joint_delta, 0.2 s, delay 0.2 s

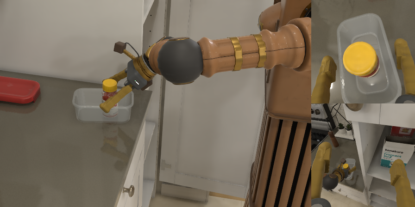R joints 161 45 65 142 68 54 113, 394 -86 1377, 86 36 -35, 25 -91 -32, 100. L joints 90 28 64 109 30 77 112, 551 134 983, 73 15 -67, 20 -98 0, 100. Torso joints 505. Camera 255 1247 1768, 12 -81 -58, -98 -18 4

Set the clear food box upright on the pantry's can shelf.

L499500499501498500502476
